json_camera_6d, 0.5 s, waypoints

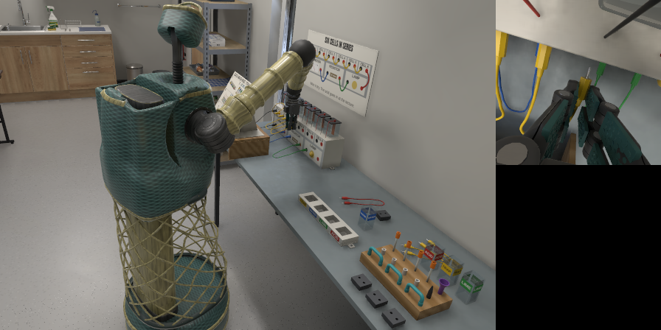R 250 -225 2201, -3 88 48, 38 45 -81, 12. Base. Camera 957, 5 -88 -46
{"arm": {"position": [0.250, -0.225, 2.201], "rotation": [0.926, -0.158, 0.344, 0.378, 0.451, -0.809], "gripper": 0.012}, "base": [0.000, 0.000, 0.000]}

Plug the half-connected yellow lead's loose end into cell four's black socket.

{"arm": {"position": [0.265, -0.228, 2.208], "rotation": [0.926, -0.169, 0.337, 0.377, 0.456, -0.806], "gripper": 0.000}, "base": [0.000, 0.000, 0.001]}
